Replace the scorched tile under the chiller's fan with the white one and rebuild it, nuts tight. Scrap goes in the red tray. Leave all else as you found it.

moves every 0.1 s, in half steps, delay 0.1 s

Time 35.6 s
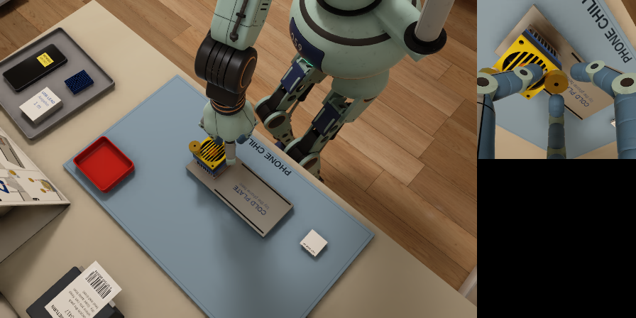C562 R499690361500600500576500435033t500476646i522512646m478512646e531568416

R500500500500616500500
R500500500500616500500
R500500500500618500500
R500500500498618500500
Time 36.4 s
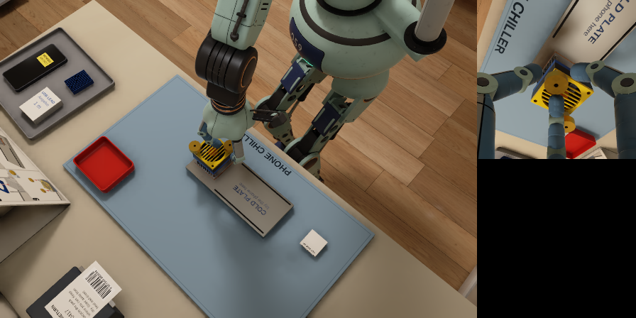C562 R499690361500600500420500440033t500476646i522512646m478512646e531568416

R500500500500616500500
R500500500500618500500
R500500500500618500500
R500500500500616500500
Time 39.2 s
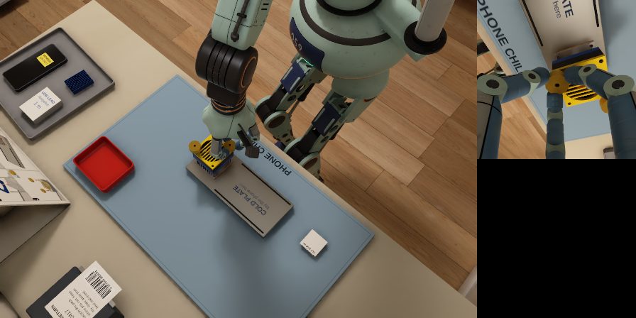C562 R499691362500600500401500484018t500483646i515508646m484507646e531568416

R498498498500382500500
R500500498500382500500
R500498498500382500500
R500498498500384500500t500511494m518496491
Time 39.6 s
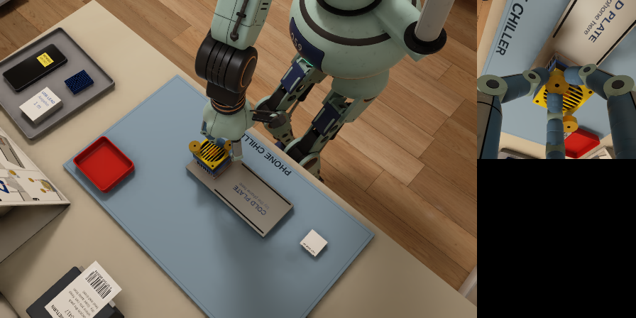C562 R499690362500600500451500413018t500483646i515509646m484507646e531568416

R500498498500384500500
R500498498500382500500
R500498498500384500500
R500498498500382500500
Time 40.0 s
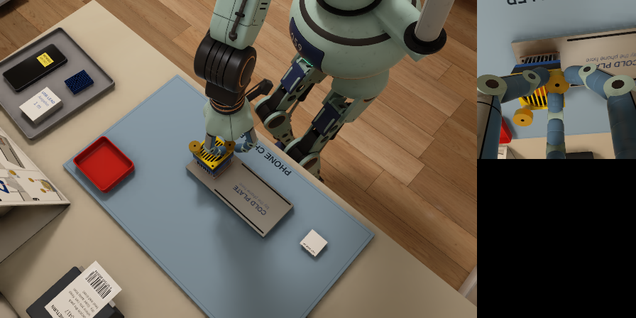C562 R499690362500600500537500407018t500484646i516508646m485508646e531568416

R502498498500384500500
R502498498500382500500
R502498498500382500500
R502498498500382500500
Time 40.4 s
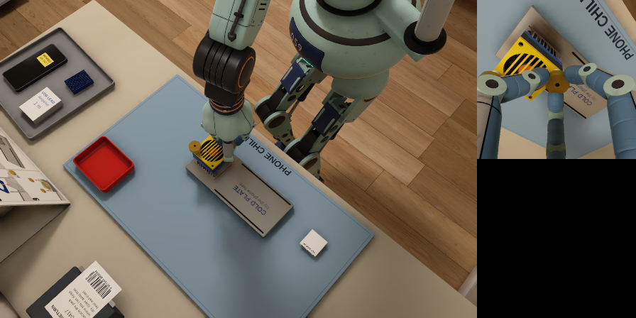C562 R499690361501600500596499471018t500484646i516508646m485508646e531569416

R502498500500382502500
R502498500500382502500
R502498500500382500500
R500498500500390500500i483492491m517496491
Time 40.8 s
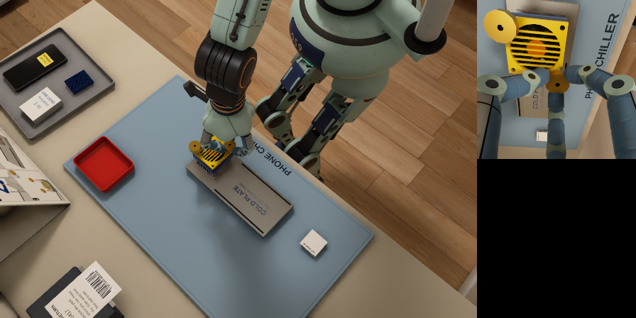C562 R499690361500600500583500556018t500484645i516508646m485508646e531569416

R500498500500432500500
R500498502500478500500
Rt500508496i486493493m515497493
Rt500506497i488494494m513498494
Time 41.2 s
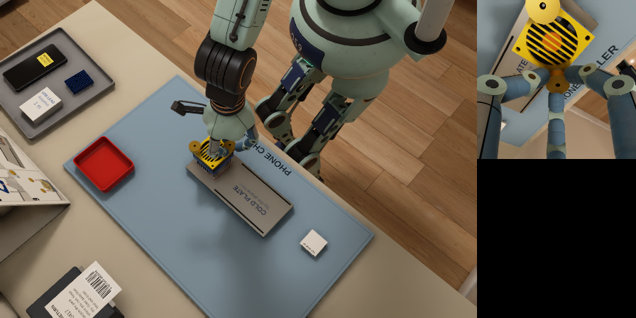C562 R499690361500600500562500578019t500483646i516508646m485508646e531569416

Rt500505498i490495496m510498496
Rt500502500i496498499m504499499
R500498500500508500500t500499500i501501500m499500500
R500500500500546500500t500497500i503502500m498502500
R500500500500588500500t500496499i504503499m496503499
R500500500500608500500
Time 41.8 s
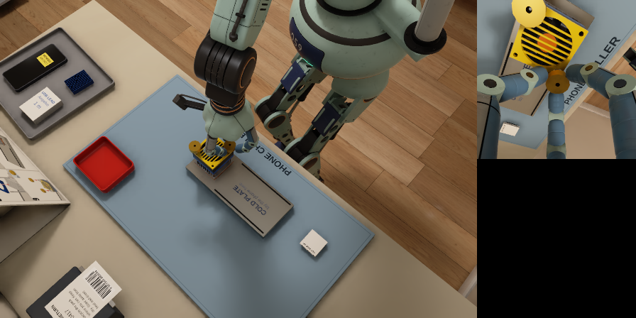C562 R499690361500600500585500552025t500480646i519510647m483510646e531568416

R500500500500608500500t500498500
R500500500500610500500t500498501m498501501
R500500500500612500500t500498501
R500500500500610500500t500498501
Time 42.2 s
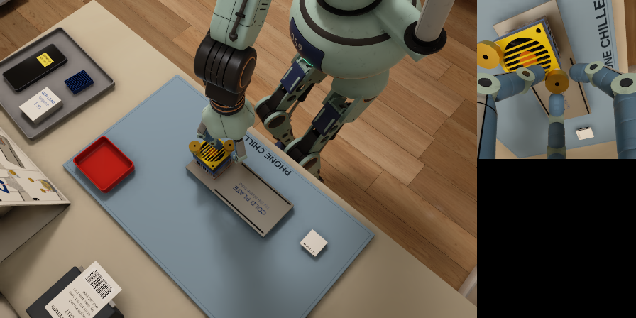C562 R499690361500600500596500471031t500477646i521512646m479512647e531568416

R500500500500608500500
R500500500500608500500t500499500
R500500500500610500500t500499500
R500500500500610500500
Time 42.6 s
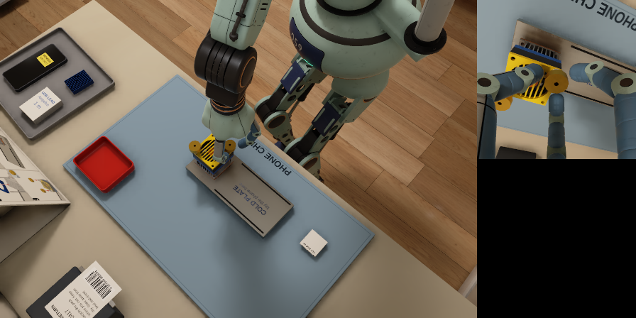C562 R499690361500600500543500410032t500476647i521512646m479512647e531568416

R500500500500610500500
R500500500500608500500
R500500500500612500500
R500500500498610500500
